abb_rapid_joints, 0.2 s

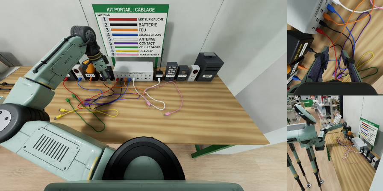R joints -77 98 73 96 -103 -100 37, 690 223 115, 7 -9 -99, -86 -52 -1, 38. Torso joints 580. Base. Head 0 50. Camera 233 0 505, 64 0 -77, 0 -100 0
MoveAbsJ [-77.0,97.7,73.4,95.9,-103.3,-100.0,36.8], vmax, fine, tool0;
g_MoveTo 37.9;
Set_torso [580.2];
Set_base [0.0,0.0,0.0];
Set_head [0.1,50.3];

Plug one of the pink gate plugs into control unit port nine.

MoveAbsJ [-76.7,98.9,73.5,102.2,-107.0,-99.4,44.7], vmax, fine, tool0;
